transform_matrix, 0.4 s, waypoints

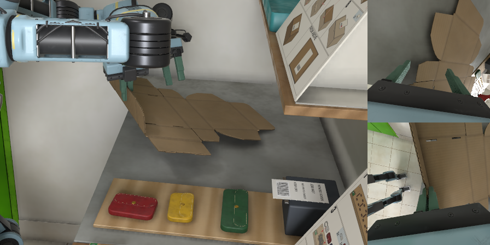R 424 6 127, 8 24 -97, 100 1 9, 3. L 636 204 79, 7 -49 -87, 9 -87 49, 90. Base. Camera 78 -1292 694, 33 84 -43, 94 -35 4
right matrix: -0.026 0.996 0.081 0.424 0.971 0.006 0.239 0.006 0.238 0.085 -0.968 0.127; gripper: 0.003
left matrix: 0.994 0.088 0.069 0.636 0.110 -0.866 -0.487 0.204 0.017 0.492 -0.871 0.079; gripper: 0.090
base: 0.000 0.000 0.000

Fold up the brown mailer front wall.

right matrix: -0.018 0.997 0.077 0.425 0.971 -0.001 0.238 0.007 0.238 0.079 -0.968 0.125; gripper: 0.004
left matrix: 0.994 0.088 0.069 0.635 0.110 -0.869 -0.483 0.204 0.018 0.488 -0.873 0.078
